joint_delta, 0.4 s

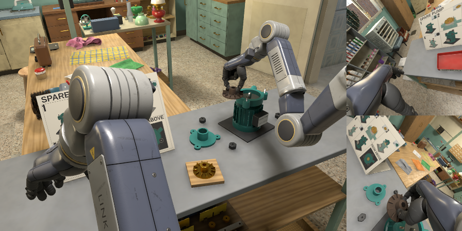R joints 21 35 25 98 6 -99 -33, 473 -445 219, -1 -1 -100, 99 -17 0, 10, tips 16 29 124, 15 65 125, 6 44 65, -10 41 58, -21 40 53. L joints 50 66 -56 107 47 -99 35, 513 240 329, 0 0 -100, -100 -3 0, 96, tips 15 12 123, 21 -106 124, 4 -106 125, -13 -107 122, -28 -104 102. Torso joints 662. Base. Camera 224 432 667, 42 -73 -53, -88 -47 -4

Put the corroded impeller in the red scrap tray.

R373444475521475556595490t501519494i503481494m500501498r500500500l500502498 L500500500501500500500500 B500500500
